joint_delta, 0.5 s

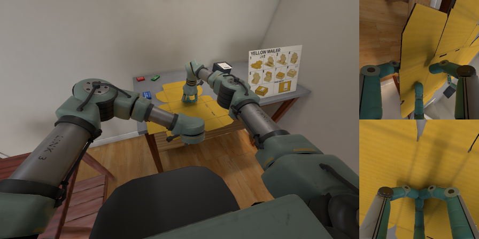R joints 85 14 -90 32 -121 92 -4, 708 -219 1, 14 1 -99, -98 11 -14, 0, tips 0 -8 131, 6 4 130, -5 4 130. L joints 94 -8 -111 105 -158 95 137, 467 -140 11, 59 -12 -80, 62 69 36, 44, tips 0 30 133, 26 -15 133, -26 -15 133. Torso joints 267. Base. Camera 101 -18 503, 67 -15 -73, -22 -97 0

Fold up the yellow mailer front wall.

R491490502476502490490500t500513491i484489486m516490485 L582529581497594514418499t500500500i499501500m500500499 B500500500
